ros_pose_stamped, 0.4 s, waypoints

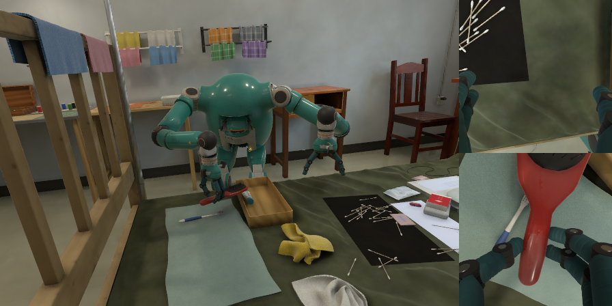R 596 -58 107, 1 0 -100, 52 85 1, 22, tips 0 -21 144, 12 20 146, -12 17 146. L 457 388 155, 0 0 -100, 0 -100 0, 126, tips 0 75 145, 12 -74 147, -12 -74 147. Base. Camera 1486 151 597, -94 -14 -32, -12 99 -6
right_pose: {position: {x: 0.5956, y: -0.0583, z: 0.1071}, orientation: {x: 0.271, y: 0.962, z: 0.002, w: 0.006}}
right_gripper: {position: 0.0224}
right_thumb: {thumb_x: 0.0000, thumb_y: -0.0210, thumb_z: 0.1445}
right_index: {index_x: 0.0115, index_y: 0.0204, index_z: 0.1457}
right_middle: {middle_x: -0.0115, middle_y: 0.0165, middle_z: 0.1460}
left_pose: {position: {x: 0.4571, y: 0.3884, z: 0.1551}, orientation: {x: 1.000, y: 0.000, z: 0.000, w: 0.000}}
left_gripper: {position: 0.1261}
left_thumb: {thumb_x: 0.0000, thumb_y: 0.0751, thumb_z: 0.1455}
left_index: {index_x: 0.0115, index_y: -0.0740, index_z: 0.1466}
left_middle: {middle_x: -0.0115, middle_y: -0.0740, middle_z: 0.1466}
base: {forward: 0.0000, left: 0.0000, turn_left: 0.000}

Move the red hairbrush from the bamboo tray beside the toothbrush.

right_pose: {position: {x: 0.6264, y: -0.1315, z: 0.0814}, orientation: {x: 0.443, y: 0.896, z: 0.000, w: 0.005}}
right_gripper: {position: 0.0075}
right_thumb: {thumb_x: 0.0000, thumb_y: 0.0030, thumb_z: 0.1344}
right_index: {index_x: 0.0115, index_y: 0.0039, index_z: 0.1394}
right_middle: {middle_x: -0.0115, middle_y: -0.0044, middle_z: 0.1371}
